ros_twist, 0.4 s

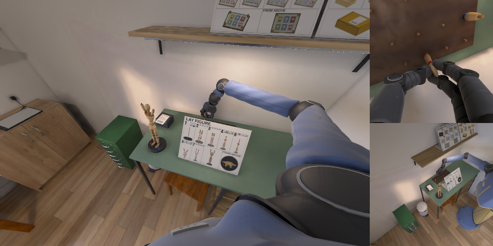R 825 -521 78, 37 -7 -93, 82 49 29, 0, tips 0 -9 175, 15 11 178, -15 2 175. Base. Head -22 44. Camera 133 -40 780, 67 -27 -69, -38 -93 0

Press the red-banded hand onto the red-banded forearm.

twist: {linear: {x: -0.002, y: -0.001, z: -0.026}, angular: {x: 0.00, y: 0.00, z: 0.00}}
gripper: {position: 0.000}
thumb: {thumb_x: 0.000, thumb_y: 0.001, thumb_z: -0.003}
index: {index_x: 0.000, index_y: -0.003, index_z: -0.003}
middle: {middle_x: 0.000, middle_y: 0.000, middle_z: 0.000}
cmd_vel: {linear: {x: 0.000, y: 0.000}, angular: {z: 0.000}}
head: {pan: 0.00, tilt: 0.00}
